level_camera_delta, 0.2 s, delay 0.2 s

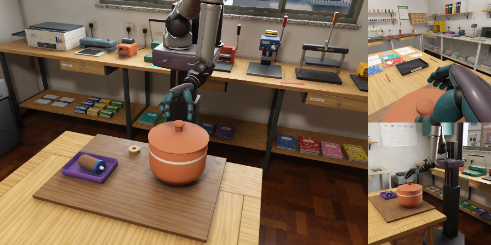R -2 458 866, 4 70 -71, -91 -27 -32, 71, tips 15 4 124, 21 89 126, 4 90 125, -13 90 122, -27 90 109. Base. Camera 717, 2 49 87, 100 -4 0

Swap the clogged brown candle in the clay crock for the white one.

R434439518500500500501t500500500i500500500m500500499r500500500l500502500 B500500500
